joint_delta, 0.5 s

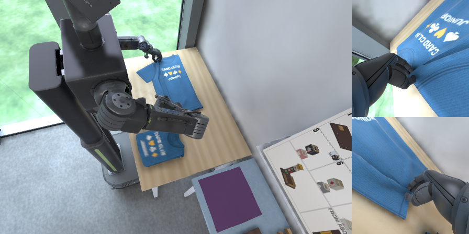R joints 63 13 -128 101 10 -71 119, 367 1 812, 0 0 -100, 99 14 0, 5, tips 14 34 101, 18 50 104, 3 54 104, -11 52 103, -24 54 92. L joints -23 35 10 96 39 -40 -3, 373 428 812, 0 0 -100, -100 -6 0, 5, tips 14 -35 101, 17 -52 104, 3 -53 104, -11 -53 102, -23 -54 92. Torso joints 856. Base. Camera 110 -511 1803, 22 42 -88, 94 -32 9

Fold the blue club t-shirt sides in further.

R503501503487506514492495t502519491i499488496m500492498r500495500l501495500 L518501491487499497499495t502483491i500513496m500508498r500504500l500504500 B500500500
